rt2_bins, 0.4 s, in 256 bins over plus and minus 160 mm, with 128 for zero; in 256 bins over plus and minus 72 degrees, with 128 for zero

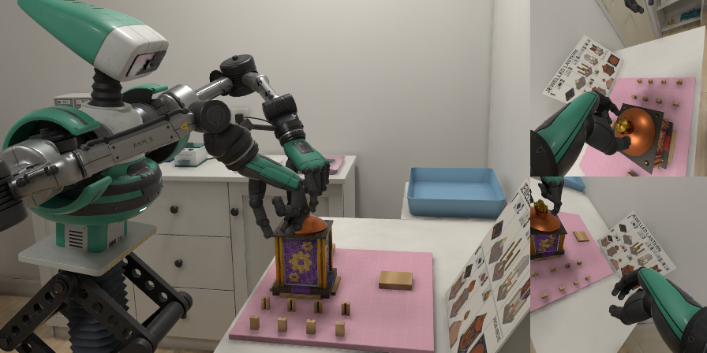R 465 -248 261, 0 1 -100, 86 51 1, 16, tips 15 31 125, 24 62 125, 6 63 126, -10 40 66, -22 39 60. L 442 91 204, 0 0 -100, -73 68 0, 28, tips 15 -17 125, 15 -77 125, 6 -43 74, -10 -40 66, -21 -39 59. Base. Camera 700 -1192 585, -25 94 -24, 97 25 -4

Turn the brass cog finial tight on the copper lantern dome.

0 128 128 128 128 128 128 211 128 128 128 128 128 128 128 128 128 128 128 128 128 128 128 128 128 128 128 128 202 180 128 128 128 128 128 128 128 128 128 128 128 128 128 128 128 128 128 128
